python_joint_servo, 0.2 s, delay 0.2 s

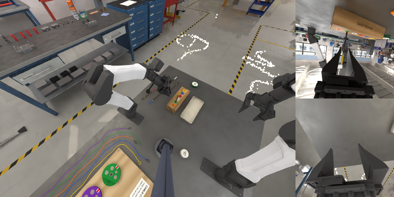R joints -1 26 74 82 88 2, 398 -295 115, -3 4 -100, 4 100 4, 75. L joints 10 -25 142 28 34 -51, 280 138 110, 18 -87 -46, 98 19 1, 20. Camera -103 40 632, 45 31 -84, 57 -82 0
right.servo_j([-0.010, 0.459, 1.289, 1.423, 1.531, 0.027])
right.gripper.move(0.075)
left.servo_j([0.173, -0.439, 2.475, 0.492, 0.595, -0.882])
left.gripper.move(0.020)

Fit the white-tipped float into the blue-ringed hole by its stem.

left.servo_j([0.173, -0.328, 2.350, 0.545, 0.725, -0.768])
left.gripper.move(0.036)
